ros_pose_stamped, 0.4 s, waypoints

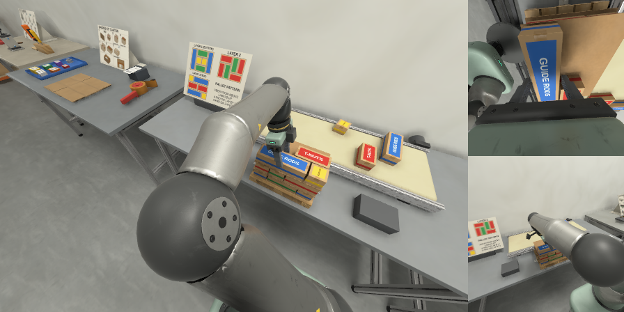R 378 213 131, 0 -34 -94, 100 -1 0, 64. Base. Camera -1 189 551, 55 32 -78, 50 -86 0
pose: {position: {x: 0.3785, y: 0.2130, z: 0.1306}, orientation: {x: 0.698, y: 0.694, z: -0.124, w: 0.124}}
gripper: {position: 0.0638}
base: {forward: 0.0000, left: 0.0000, turn_left: 0.000}

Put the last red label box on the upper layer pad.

pose: {position: {x: 0.4091, y: 0.1795, z: 0.1675}, orientation: {x: 0.641, y: 0.751, z: -0.115, w: 0.113}}
base: {forward: 0.0000, left: 0.0003, turn_left: 0.000}
